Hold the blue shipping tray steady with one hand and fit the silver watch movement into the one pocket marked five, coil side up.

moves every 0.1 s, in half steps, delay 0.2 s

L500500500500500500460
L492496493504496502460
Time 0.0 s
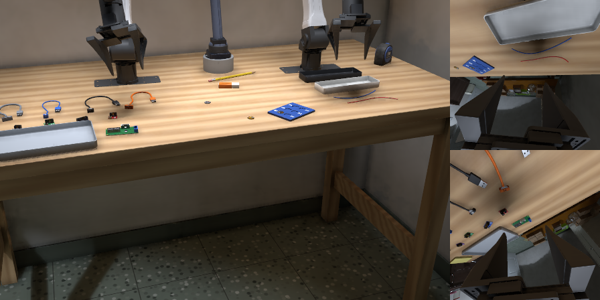C526 R439600562521582447598479508075 L588601598502584445600493493075

L478488485509490508460
L454482469516482516481
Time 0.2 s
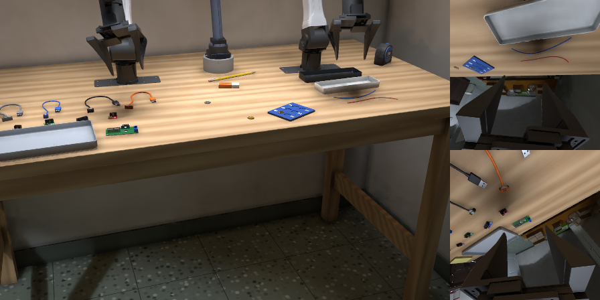C526 R439600562521582447598479508075 L588601598502584445600493493051

L431474452520474523500
L410476443524464525500
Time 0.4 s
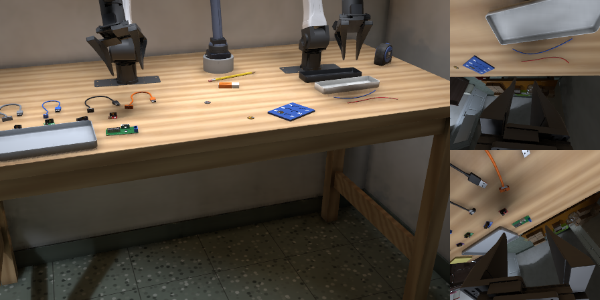C526 R439600562521582447598479508075 L586600596501585448600496495032

L396482444529456527500
L384492451533450525500
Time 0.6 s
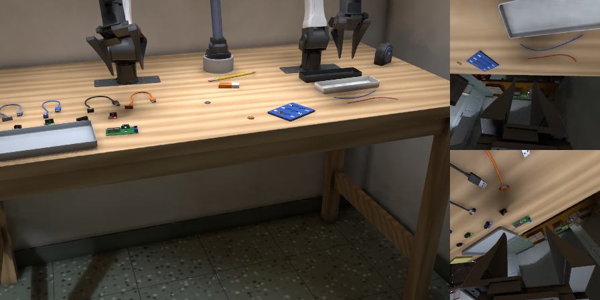C526 R439600562521582447598479508075 L582598592498586450600500497032

L377498455535446521500
L371502464535442517500
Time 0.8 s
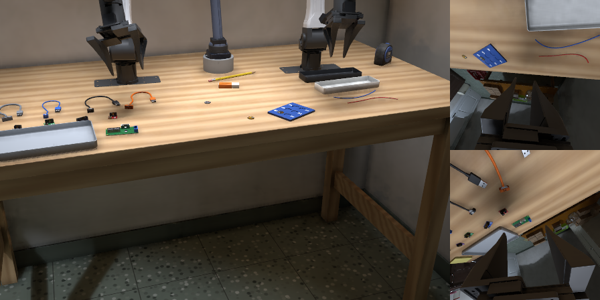C526 R439600562521582447598479508075 L574597587496589454600506504032

L366506468535442512500
L365512474532442507500
